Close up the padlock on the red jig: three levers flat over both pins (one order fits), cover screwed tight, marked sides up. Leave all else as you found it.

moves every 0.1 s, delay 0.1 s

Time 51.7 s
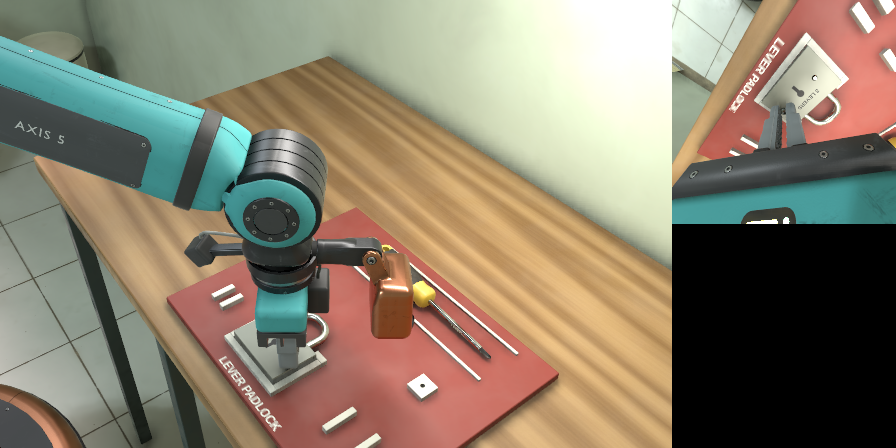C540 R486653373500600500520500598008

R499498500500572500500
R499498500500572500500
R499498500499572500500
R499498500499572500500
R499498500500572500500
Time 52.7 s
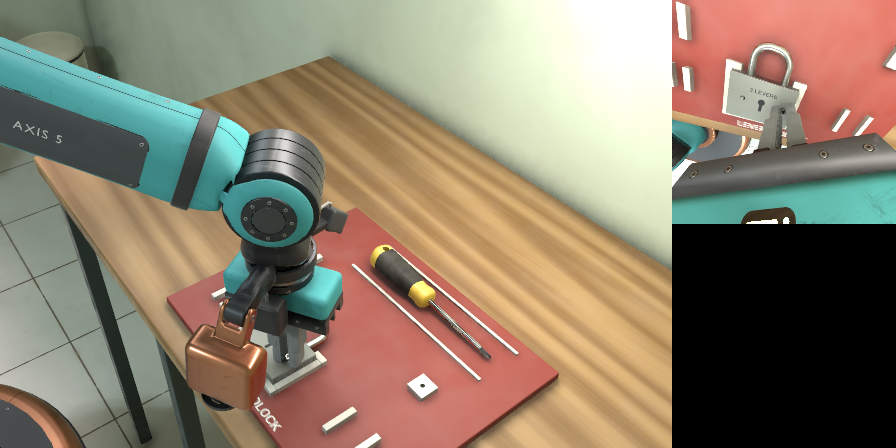C540 R486653373501600500584499445008

R499498500500570500500
R499498500501556500500
R499498500501535500510
R499498500501499500507
R498498500500466500500
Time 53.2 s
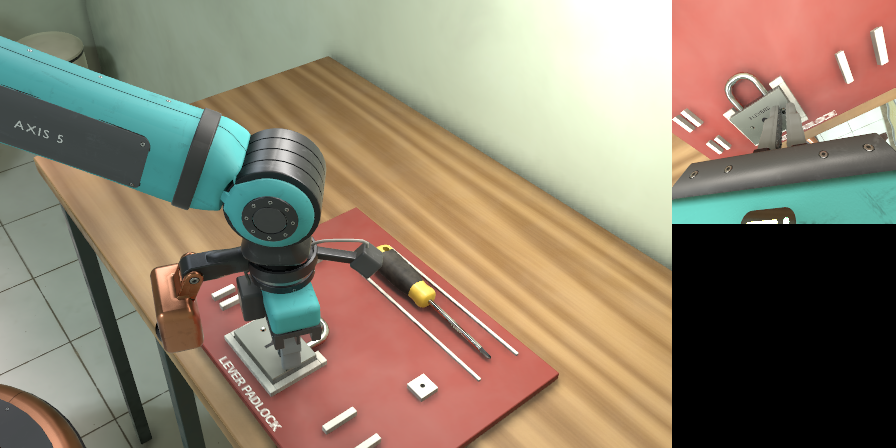C540 R486653373500600500523500403018

R498499500500443500500
R498499500500432500500
R499499500500429500500
R499499500500427500500
R499499500500427500500
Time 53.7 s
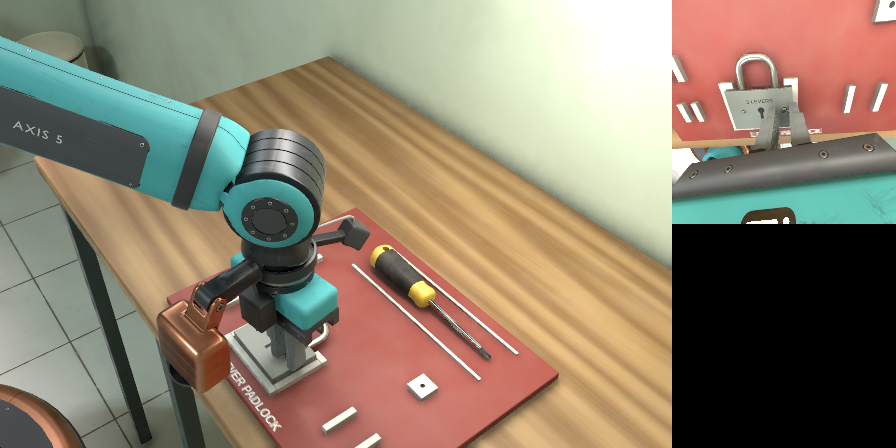C540 R486653373500600500584500445015

R499499500500427500500
R499499500500427500500
R499499500500427499500
R498498500500427499500
R498498500500427499500
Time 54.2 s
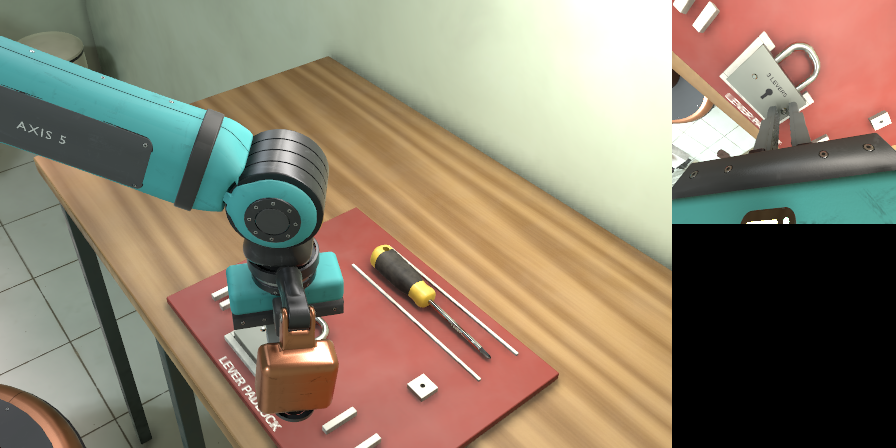C540 R486653373500600500592500539015

R498498500500427499500
R499499500500427500500
R499499500500427500500
R499499500500427500500
R499498500500426500500
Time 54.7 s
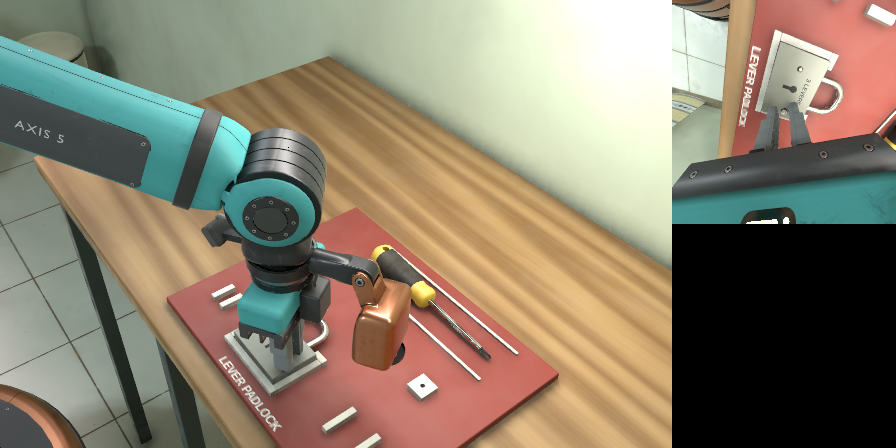C540 R486653373500600500518500598015

R499498500501426500500
R499498500501427500500
R499499500501427500500
R499499500500427500500
R499499500500427500500
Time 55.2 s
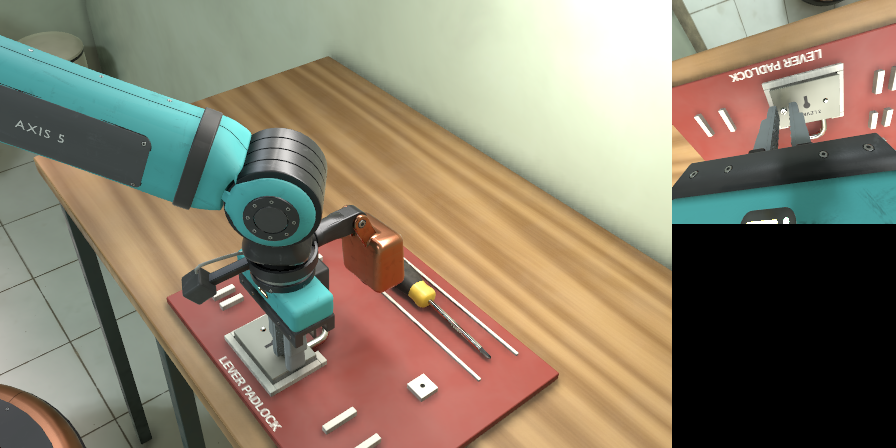C540 R486653373500600500428500569015

R499499500500427500500
R499499500500427500500
R499499499500427500500
R499498499500427500500
R499498500500427500500
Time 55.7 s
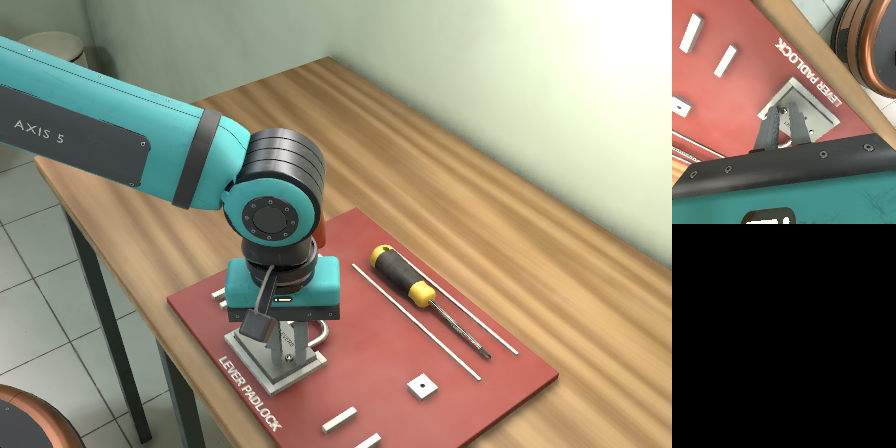C540 R486653373500600500402500478015

R499498500500430501500
R499499500500448501500
R499499500
hold
R498499500500496500500
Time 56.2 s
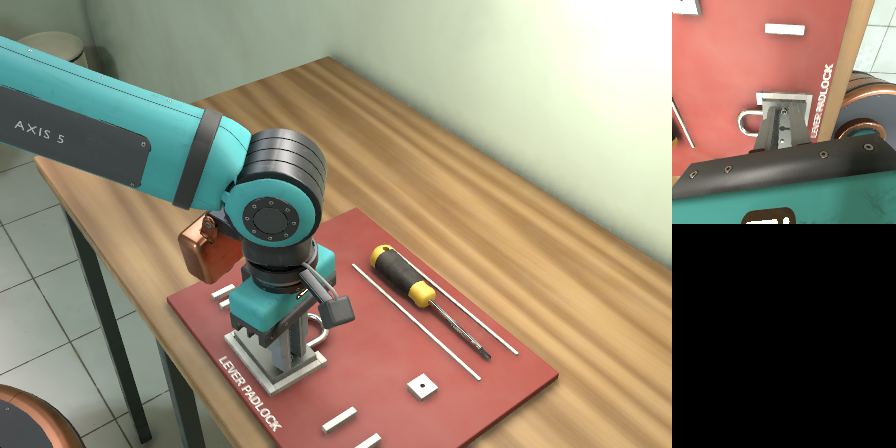C540 R486653373500600500443500418015

hold
hold
R499498500
R499498500500504500485
R499498500500522500500
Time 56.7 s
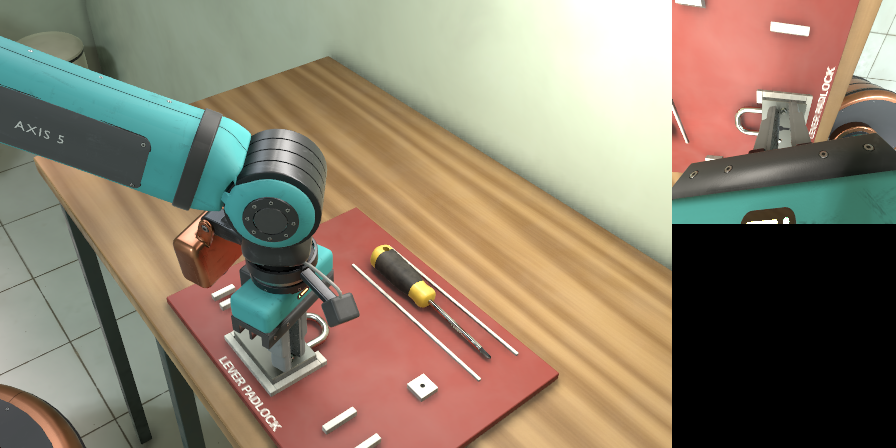C540 R486653373500600500443500418008

R499499500500543500500
R499499500500559500500
R499499500500567499500
R499499500500570499500
R499499500500572499500
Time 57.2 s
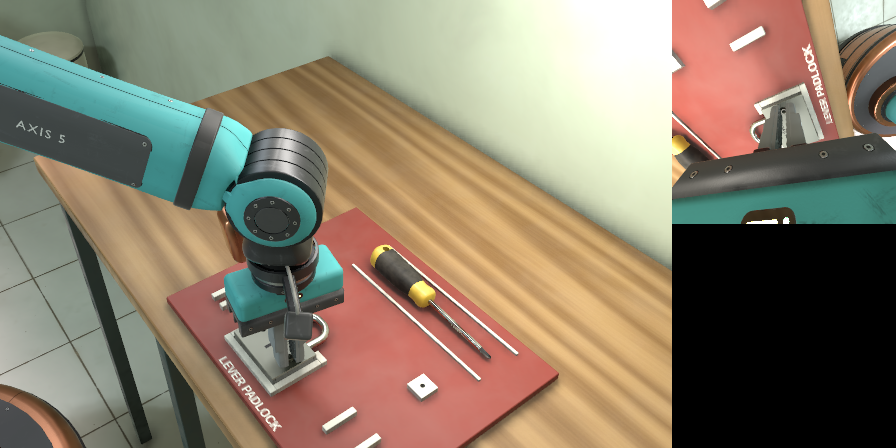C540 R486653373500600500403500475007

R499499500500572500500
R499499500500572500500
R499499500500572499500
R499499500500572499500
R499499500499572499500
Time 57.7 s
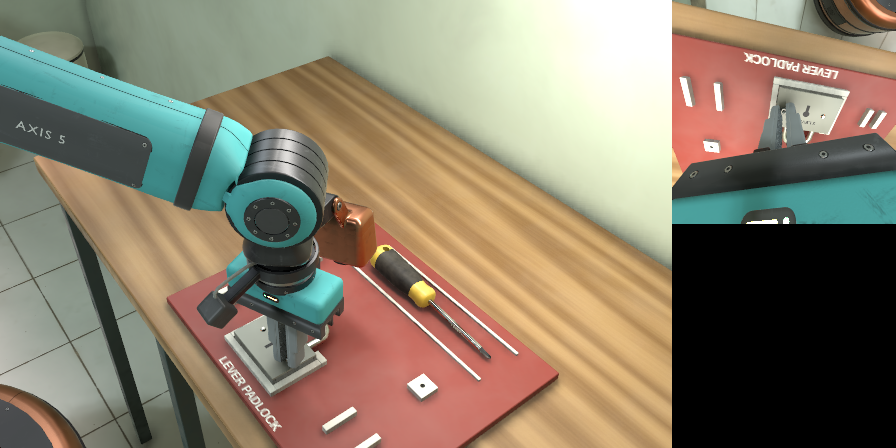C540 R486653373500600500425500566007

R499499500500572500500
R499499500500572500500
R499499500500572500500
R499499500499572500500
R498499500499572500500
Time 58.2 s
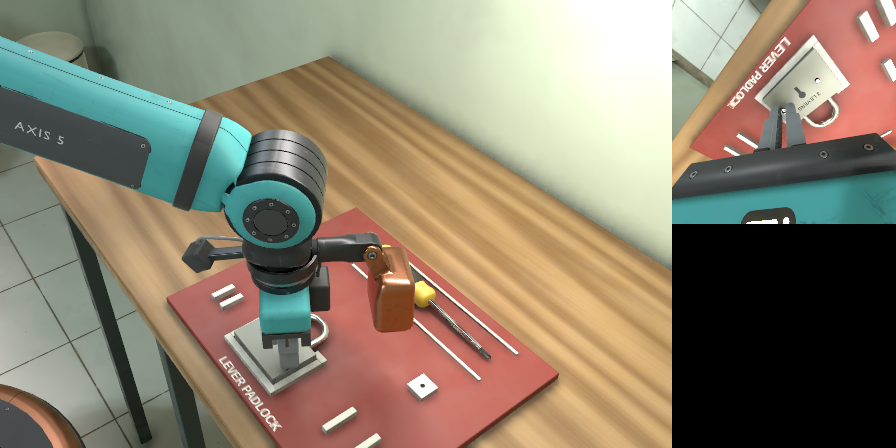C540 R486653373500600501512499599007

R498499500499572500500
R498499500499572500500
R499499500500572500500
R499499500500572500500
R499499500500572500500
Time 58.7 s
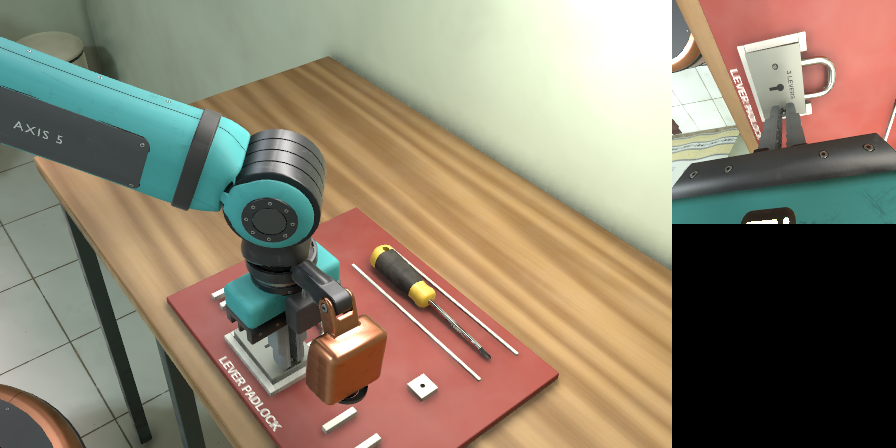C540 R486653373500600500589500546007

R499499500500572500500
R499499500500572500500
R499499500500572500500
R499499500500572500500
R499499500500572500500
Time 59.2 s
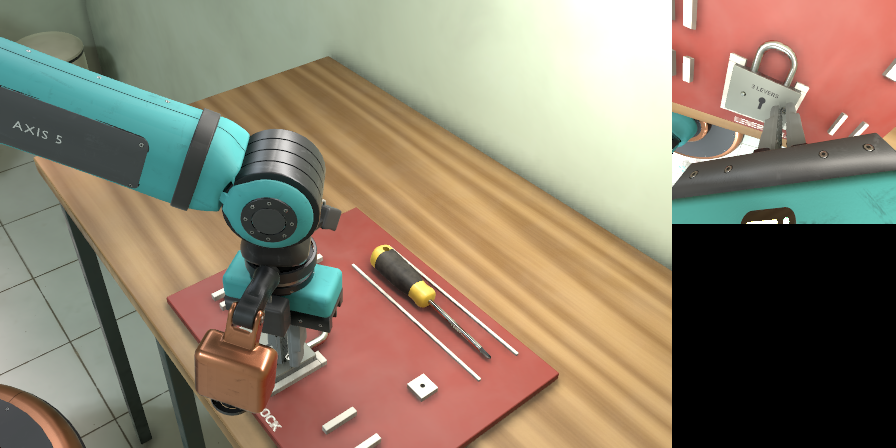C540 R486653373500600500588500453007

R499499500500572500500
R499499500500569500500
R499499500500555500500
R499499500500535500510
R499499500500499500508
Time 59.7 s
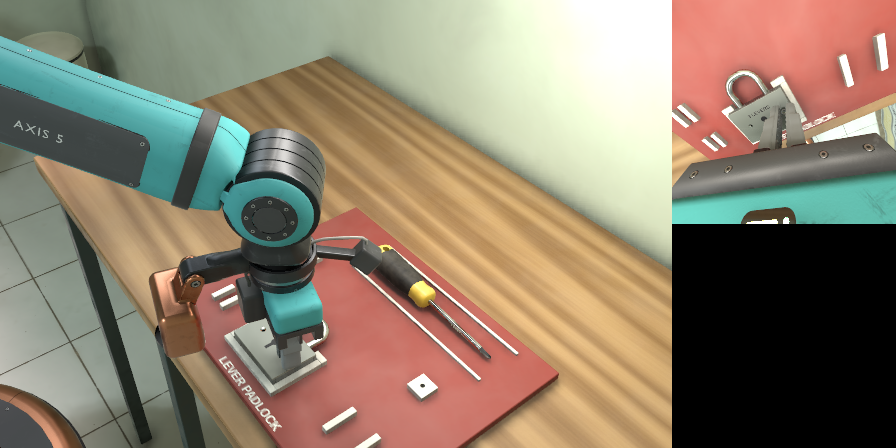C540 R486653373500600500525500403018

R499499500501467500500
R499499500501443500500
R499498500500432500500
R499499500500428500500
R498499500500427500500
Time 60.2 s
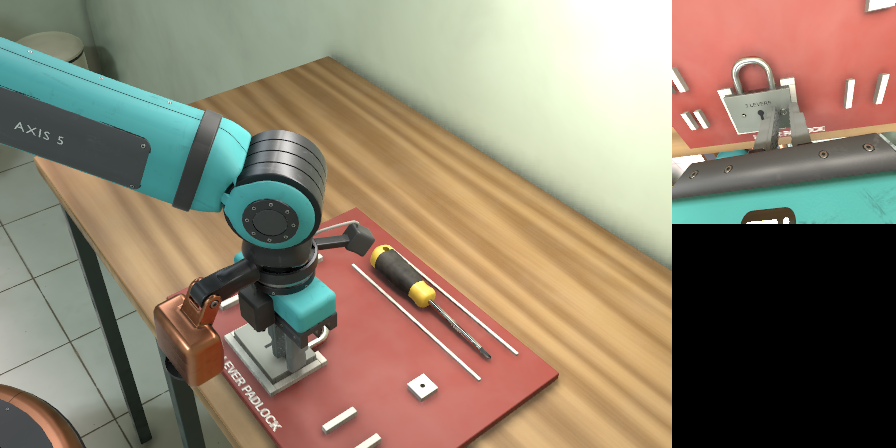C540 R486653373500600500578500437015

R498499500500427500500
R498498500500427500500
R499498500500427499500
R499498500500426499500
R499499500500426499500
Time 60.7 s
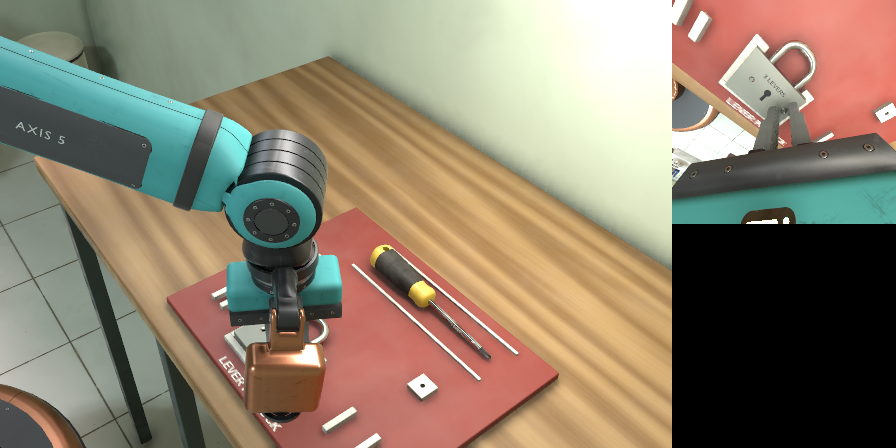C540 R486653373500600500592500540015

R499499500500426500500
R499499500500427500500
R499499500500427500500
R499498500500427499500
R498498500500427499500
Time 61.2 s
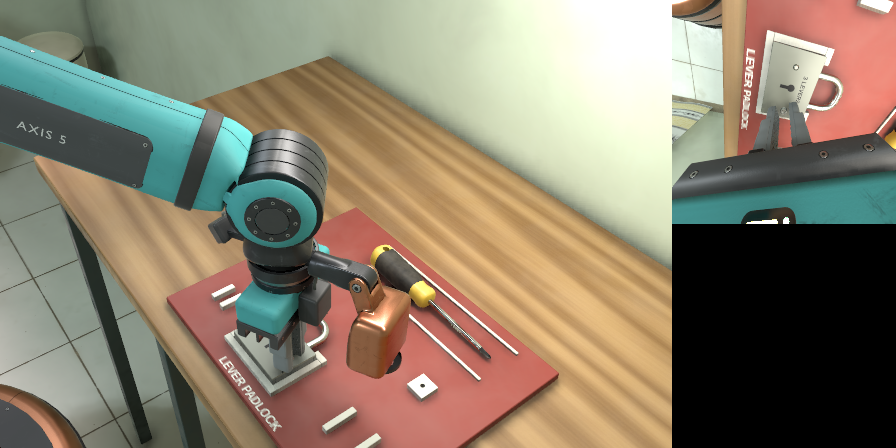C540 R486653373500600500527500596015

R498498500501427500500
R499499500500427500500
R499499500500426500500
R499499500500426500500
R499498500501426500500
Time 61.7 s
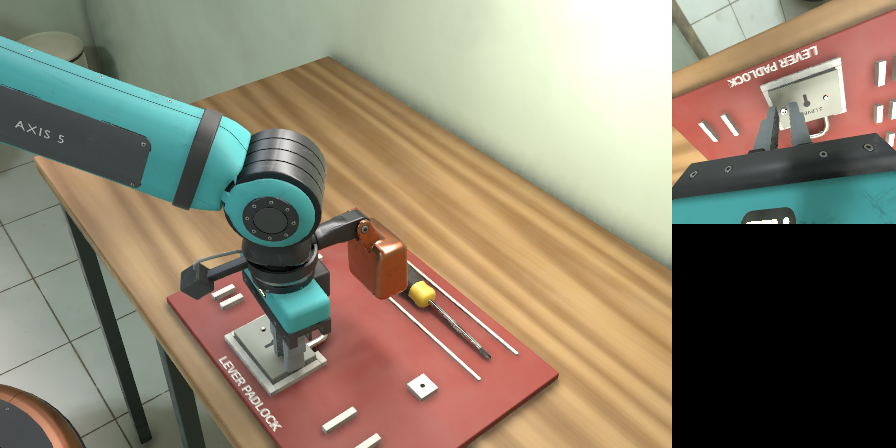C540 R486653373500600500427500568015

R499499500501427500500
R499499500500427500500
R499499500500427500500
R499498500500427500500
R499498500500427500500
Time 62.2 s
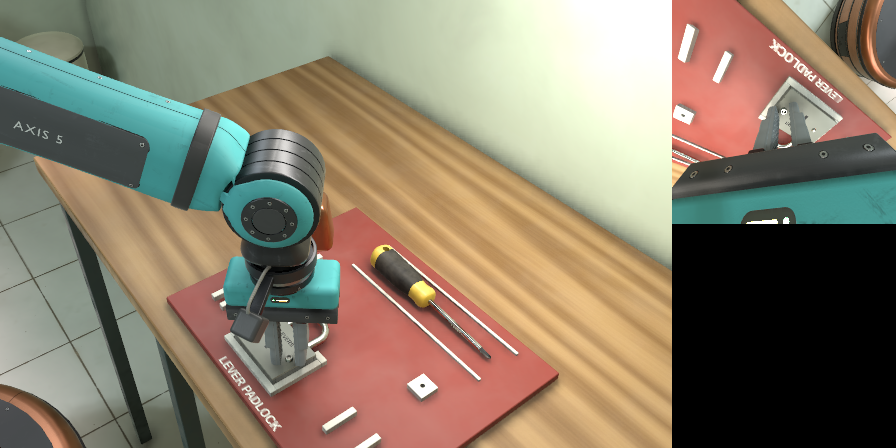C540 R486653373500600500401500486015

R499499500500426500500
R499499500500430500500
R499499500500448501500
hold
hold
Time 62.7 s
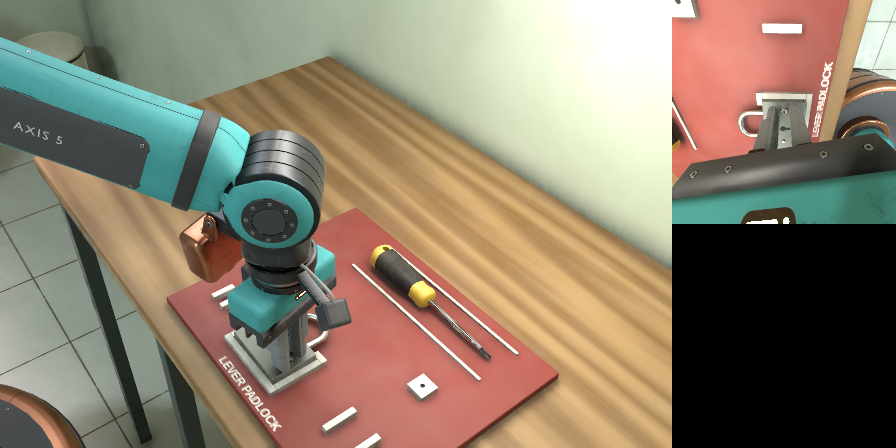C540 R486653373500600500442500418015

R499498500500496500500
hold
hold
R498499500
R498499500500504500485
R498499500500522500500
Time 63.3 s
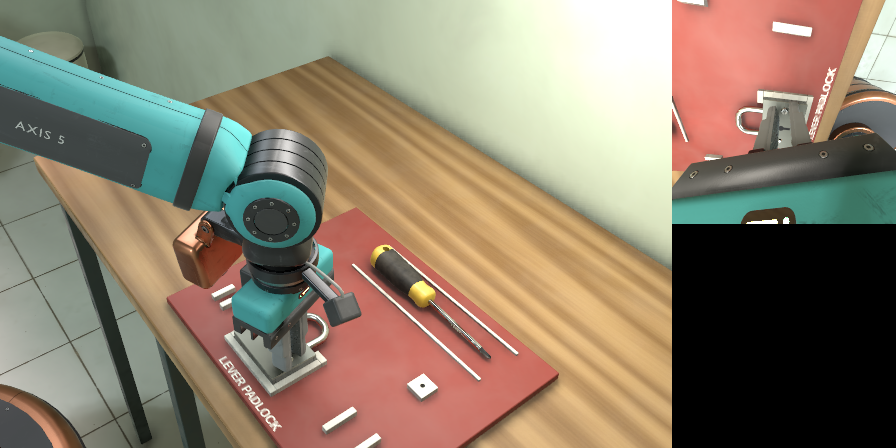C540 R486653373500600500445500416015

R499499500500543500500
R499499500499559500500
R499499500499568500500
R499499500500571500500
R499499500500572499500
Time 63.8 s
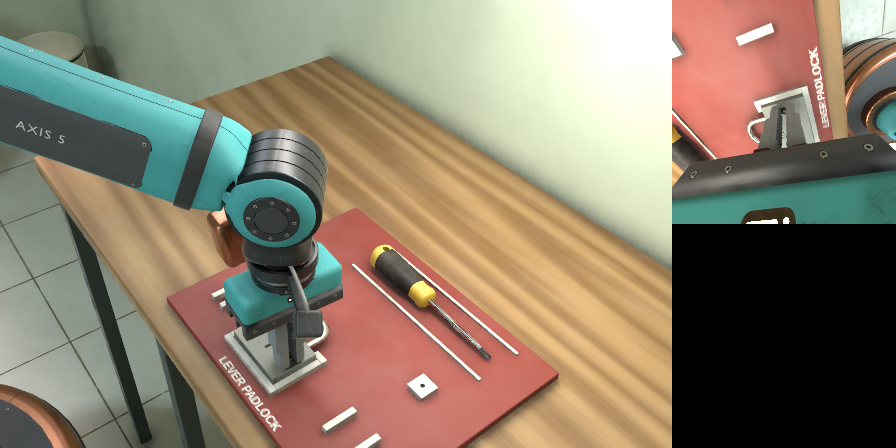C540 R486653373499600500407499464007

R499499500500572499500
R499499500500572499500
R499499500500572499500
R499499500500572500500
R499499500500572500500
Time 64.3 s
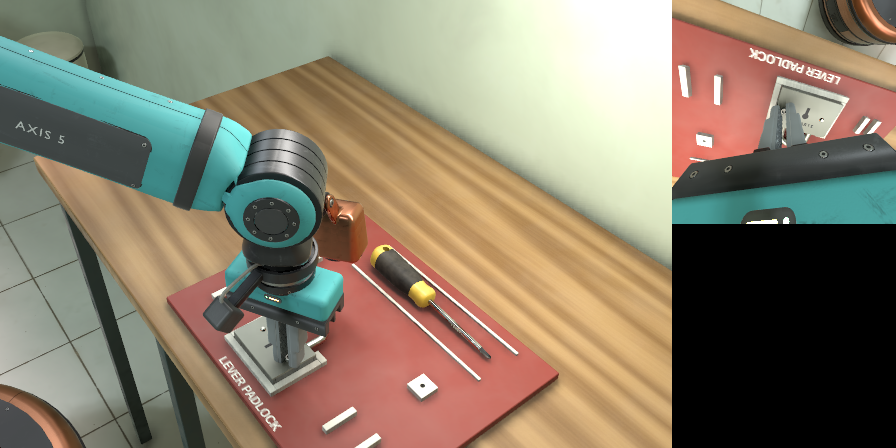C540 R486653373500600500418500557007

R498499500500572500500
R498499500499572500500
R498499500499572500500
R499499500499572500500
R499499500500572500500
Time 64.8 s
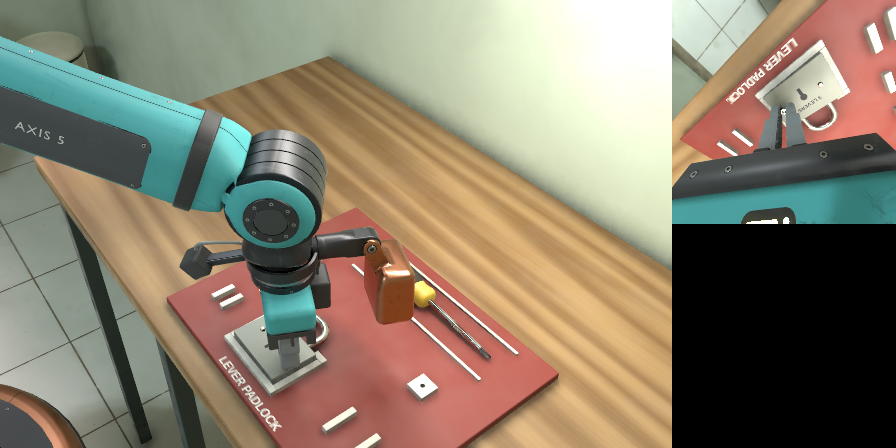C540 R486653373500600500501500600007

R499499500500572500500
R499499500500573500500
R499499500499573500500
R499499500499572500500
R499499500500572500500
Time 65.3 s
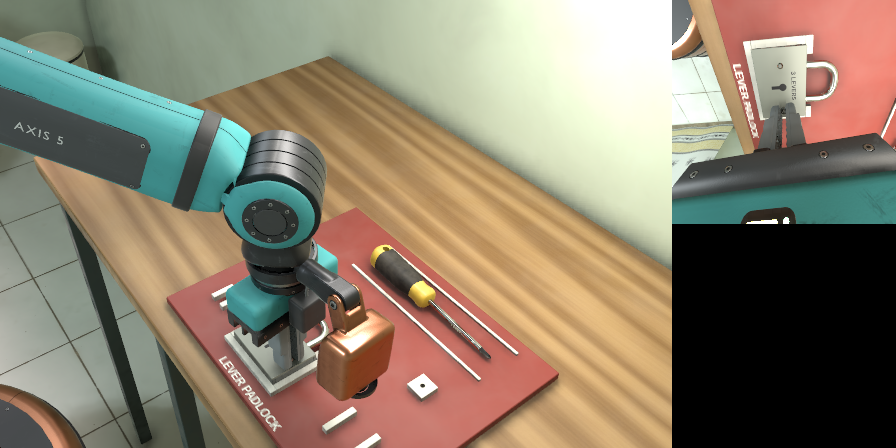C540 R486653373500600500583500555007

R499499500500572500500
R499499500500572500500
R499499500500572500500
R499499500500572500500
R499499500500573500500
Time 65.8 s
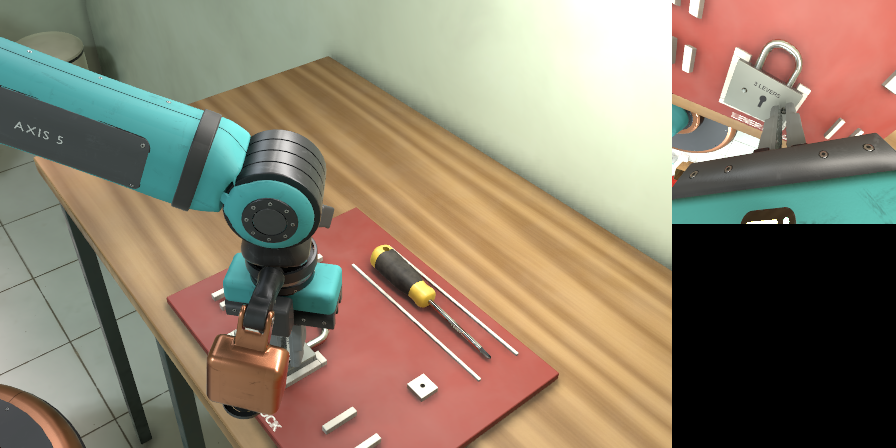C540 R486653373500600500593500462007

R499499500500573500500
R499499500500570500500
R499499500500555500500
R499499500500534500510
R499499500500499500508
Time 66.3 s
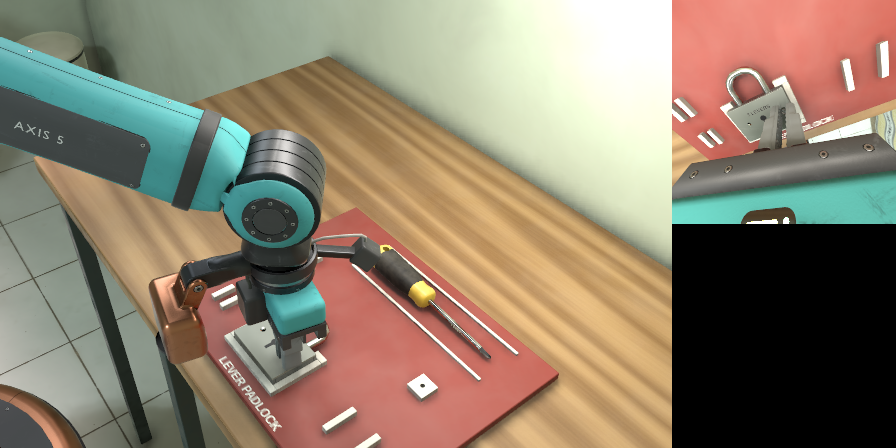C540 R486653373500600500529500404007

R499499500500467500500
R499499500500443500500
R498499500500432500500
R498499500500428500500
R498499500500427500500
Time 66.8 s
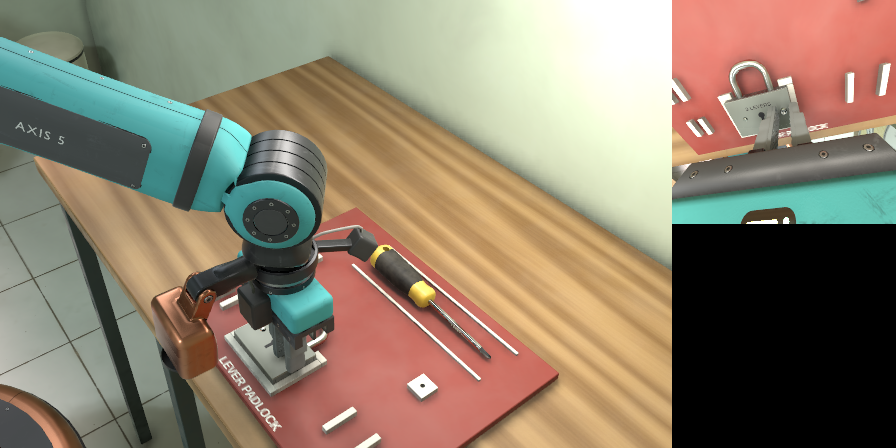C540 R486653373500600500571500430015

R499498500500427500500
R499498500500427500500
R499498500500427499500
R499499500500427499500
R499499500500427499500
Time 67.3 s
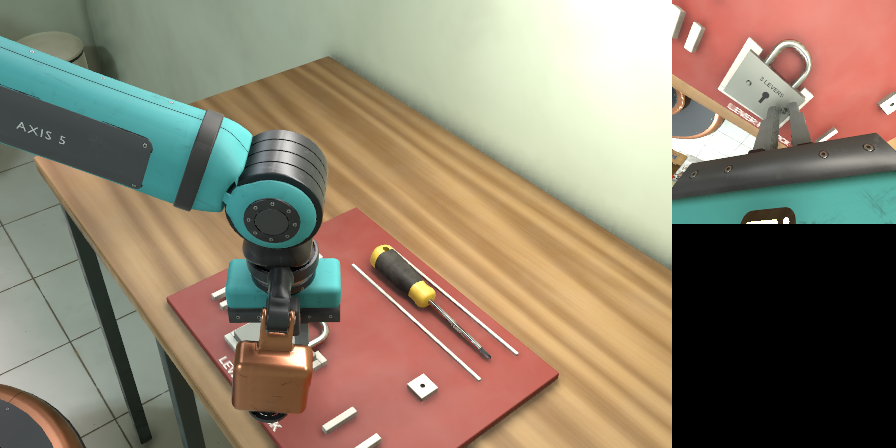C540 R486653373500600500598500521015

R499499500500427500500
R499499500500426500500
R498498500500426500500
R498498500500426500500
R498498500501427500500
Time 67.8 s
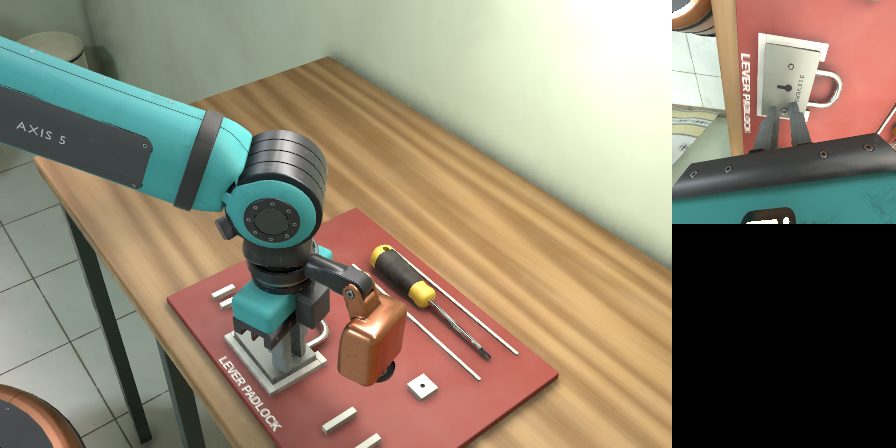C540 R486653373500600500536500593015

R499499500501427500500
R499499500501427500500
R499499500500427500500
R499499500500427500500
R499498500500427500500
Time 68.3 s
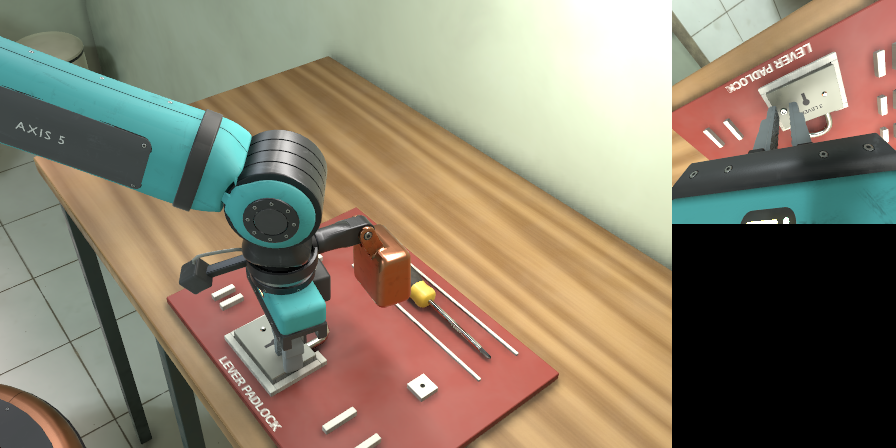C540 R486653373500600500435500576015

R499498500501427500500
R499498500501427500500
R499499500501426500500
R499499500500426500500
R499499500500427500500
